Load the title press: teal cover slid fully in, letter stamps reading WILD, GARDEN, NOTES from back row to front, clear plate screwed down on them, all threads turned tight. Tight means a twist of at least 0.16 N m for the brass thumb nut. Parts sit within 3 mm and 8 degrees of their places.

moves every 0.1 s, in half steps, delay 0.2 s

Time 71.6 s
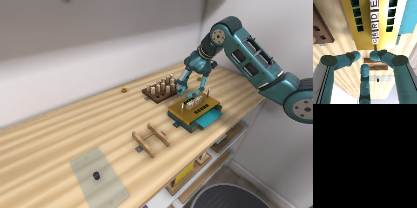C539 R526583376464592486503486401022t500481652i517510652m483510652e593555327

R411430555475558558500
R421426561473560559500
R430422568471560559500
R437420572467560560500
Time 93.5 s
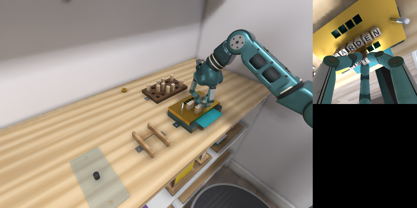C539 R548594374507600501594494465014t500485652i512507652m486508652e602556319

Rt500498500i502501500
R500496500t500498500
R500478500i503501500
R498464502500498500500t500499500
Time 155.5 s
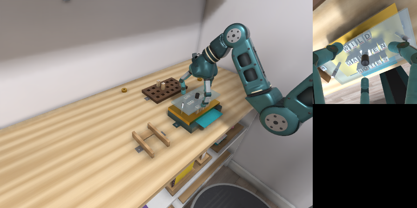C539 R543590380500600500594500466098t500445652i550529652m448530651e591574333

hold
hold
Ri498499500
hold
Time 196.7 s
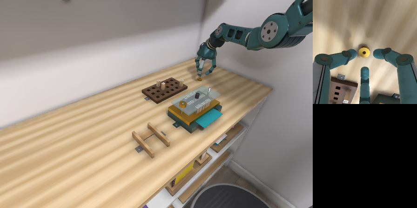C539 R565602451498600504547505412038t500473653i524514653m476514652e589528371

R496528501
R496536499
R498534500
R500528500
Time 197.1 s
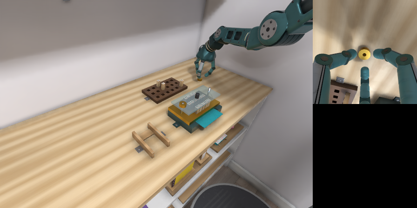C539 R565606451498600504547505412038t500473653i524514653m476514652e589526373

R500518502
hold
hold
R502502498
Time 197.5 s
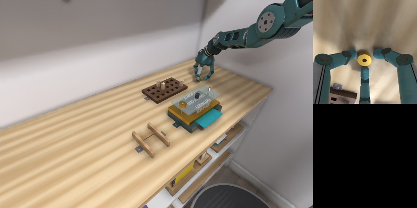C539 R565611452498600504547505412037t500473653i523514652m476514652e588523377

hold
hold
Rt500504500i498499500m502499500
Rt500506500i496498500m504498500
hold
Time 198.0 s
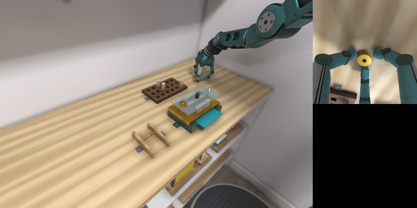C539 R565611451498600505547505412037t500473653i523513652m477514652e588523377

R498502500t500506499i496498500m504498500
Rt500506499i496498500m504498500
Rt500506500i496498500m504498500
Rt500499500i496498500m501499500
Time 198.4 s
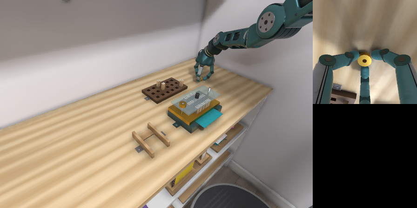C539 R565611451498600504547505412028t500479653i520511652m480512652e588523377

Rt500501499i498499499m502499499
Rt500505497i494497497m506496497
Rt500508497i493496496m508495496
R500496500
R500472500i493496497
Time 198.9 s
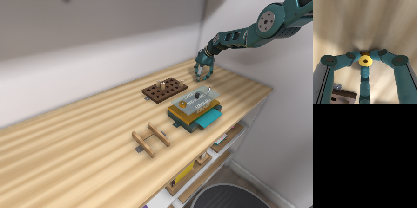C539 R565611451498600504547505412024t500481652i518510652m481511652e588522377

R500444500502498502500
R497422486502490502500m508495497
R497414468500482500500
R495426438500462498500
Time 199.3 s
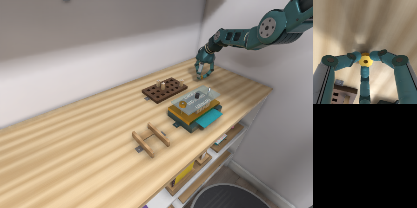C539 R565605451497600505548506412022t500483652i517510652m482510652e589527372

R492446410498440500500
R489462388498426500500
R489464378498418500500
R488464372498416500500
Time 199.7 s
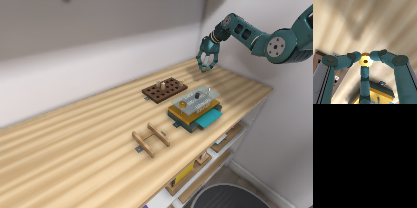C539 R564592442497600505564506423022t500483652i517510652m482510652e592536359

R486464374498416500500
R487466380498418500500
R487470388498424498500
R490476412498440500500
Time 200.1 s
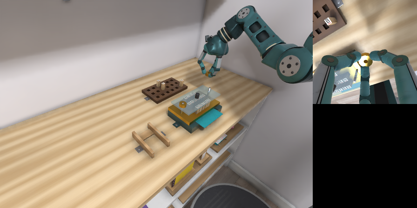C539 R561583413495600503597506477022t500483652i517510652m482510652e596542345

R492484442496460501500
R496492472496478501500
hold
hold
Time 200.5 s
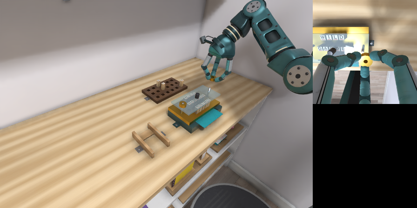C539 R560578396495600501598505517022t500483652i517510652m482510652e596544338

R498500500
hold
R496514501498500498500
R494530501495500497500
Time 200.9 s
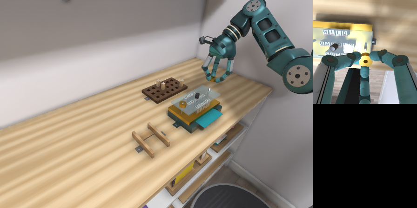C539 R559578394495600499597506523022t500483652i517510652m482510652e596544339

R494538501
R496536501500500498500
R500530500
R502522500
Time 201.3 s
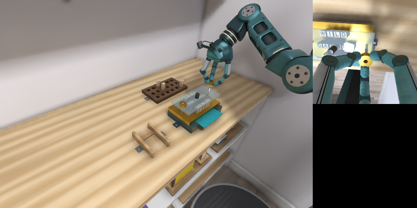C539 R558583394496600497597505523022t500483652i517510652m482510652e596544339

R502516500500506500500
R500512500500516500500
R500508500500538500500
R500504500500560500500
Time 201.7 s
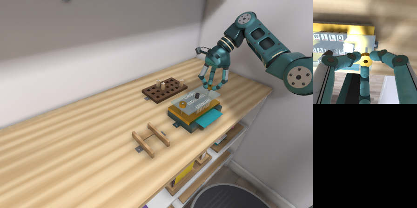C539 R558588394497600497598504522022t500483652i517510652m482510652e596544338

R500502500500580500500m508494496
R502502500502592500500
R502502500502596500500
R502502500502594500500
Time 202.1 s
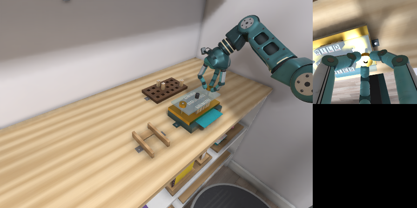C539 R558589394496600498599504491022t500483652i517510652m482510652e598545331

R500502500502566500500
hold
R500502500500506500500
Ri494497497m508494496
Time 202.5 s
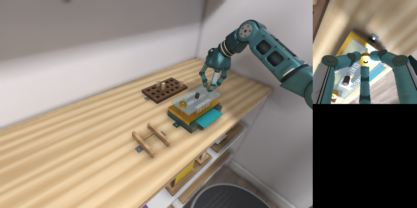C539 R559589394496600502570504429022t500483652i517510652m482510652e600546322

Rt500505498i495498498m507495497
Rt500502499i498499499m503498499
Rt500499500i500500501m499500500
Rt500499500i501500500
Rt500498500i501501500m498501500
Rt500498500i502501500m498501500
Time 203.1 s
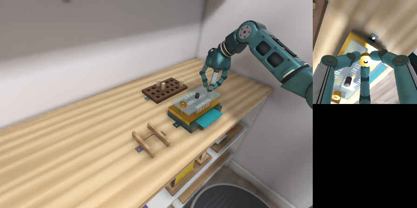C539 R559589394496600502568504427023t500482652i518510652m481511652e600546322

Rt500495500i504502500m496502500
Rt500489500i509505500m492505500
Rt500490500i507504500m494504500
hold
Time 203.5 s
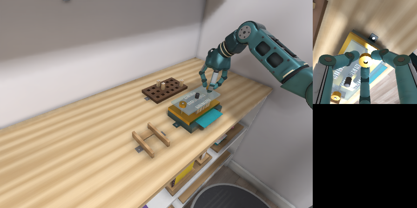C539 R559589394496600502568504427030t500478652i520512652m478513652e600546322

Rt500497500
hold
hold
R511500494499500496500
R526500486496500493500
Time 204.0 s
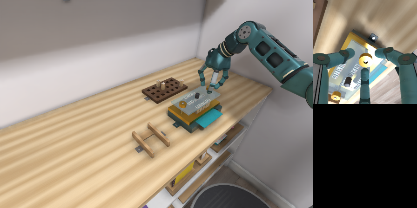C539 R559589394496600502569504427045t500469652i527515652m473516652e600546322

R535500483496500493500
R538500484
R549496480
R561494467t500506499
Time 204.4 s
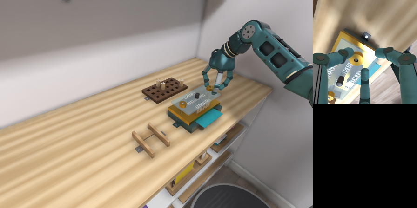C539 R564589392499600500569501427048t500465653i527515652m473516652e601546320

R528490439t500509498
R476488421
R435500460t500501500
R419514523t500499500
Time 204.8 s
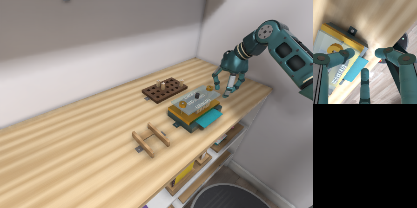C539 R571587383500600500568500427045t500470652i527515652m473516652e604546312

R451516559
R502508559t500499500
R536502537
R546498515
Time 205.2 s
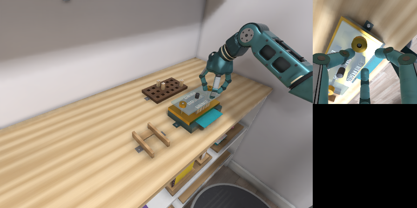C539 R559589387501600500569499427045t500469652i527515652m473516652e603546317

R557496490
R568492474t500510498
R535490444t500515497
R477488421t500511498
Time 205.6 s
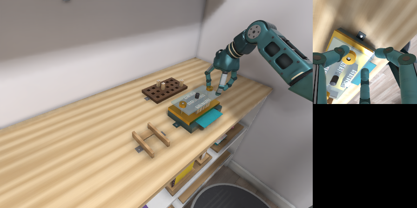C539 R568589390500600501568501427053t500458654i527515652m473516652e602546317

R434500458t500501500
R421514521t500497501
R453516559
R504508560
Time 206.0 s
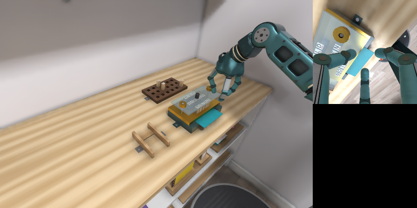C539 R563588380500600500569500427044t500472652i527515652m473516652e606545310

R536500537
R546496513
R557494490t500505499
R568492474t500510498
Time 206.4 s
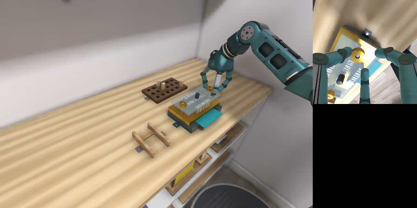C539 R562589391500600500569500427050t500463654i527515652m473516652e602546319

R533492442t500514497
R477490421t500510497
R436500458t500501499
R421514523t500498500
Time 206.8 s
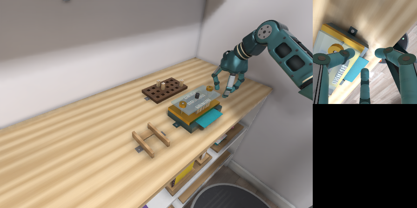C539 R571588383500600500568500427044t500470652i527515652m473516652e604546312

R453514559t500497501
R504506558t500498501
R536500535
R546498513
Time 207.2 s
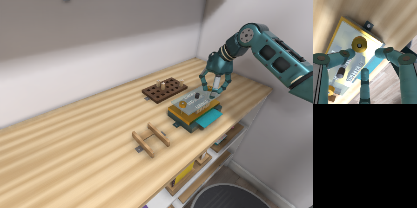C539 R559589385501600500569500427045t500470652i527515652m473516652e603546317

R560496492
R570492473t500509498
R533492442t500514497
R478488423t500510497
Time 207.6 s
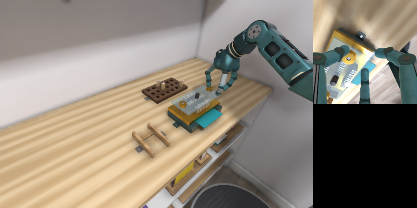C539 R568589390500600501568501427052t500459654i527515652m473516652e602546317

R436500458t500501500
R421514521t500498501
R453516559
R504508560
